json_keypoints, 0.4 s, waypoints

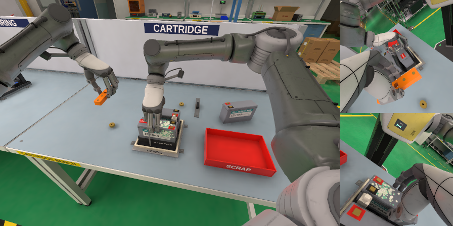R 519 -152 107, -1 0 -100, -82 57 0, 52, tips 13 17 134, 26 85 135, 6 85 135, -10 44 72. L 679 7 190, 0 0 -100, 57 82 0, 20, tips 15 -32 134, 25 -69 135, 7 -68 136, -11 -68 131. Base. Head -24 39. Camera 136 -35 483, 71 -31 -63, -40 -92 0
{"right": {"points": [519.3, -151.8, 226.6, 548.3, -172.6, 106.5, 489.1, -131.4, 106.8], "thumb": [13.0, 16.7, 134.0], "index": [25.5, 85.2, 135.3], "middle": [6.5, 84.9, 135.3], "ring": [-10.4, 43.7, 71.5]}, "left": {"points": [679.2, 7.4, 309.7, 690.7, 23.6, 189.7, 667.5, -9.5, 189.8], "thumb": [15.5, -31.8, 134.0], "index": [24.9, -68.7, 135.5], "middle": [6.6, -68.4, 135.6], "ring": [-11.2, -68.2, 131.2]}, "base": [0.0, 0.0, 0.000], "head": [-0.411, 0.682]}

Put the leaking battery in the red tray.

{"right": {"points": [519.1, -152.2, 219.7, 547.5, -172.2, 99.7, 490.2, -132.4, 99.8], "thumb": [13.0, 18.4, 134.0], "index": [25.5, 83.2, 135.4], "middle": [6.5, 82.9, 135.3], "ring": [-10.4, 43.3, 71.5]}, "left": {"points": [678.4, 7.4, 310.5, 685.7, 17.4, 190.5, 671.1, -3.4, 190.6], "thumb": [17.5, -56.8, 125.0], "index": [22.7, -53.4, 130.2], "middle": [6.3, -60.3, 132.4], "ring": [-11.2, -64.7, 130.5]}, "head": [-0.409, 0.681]}
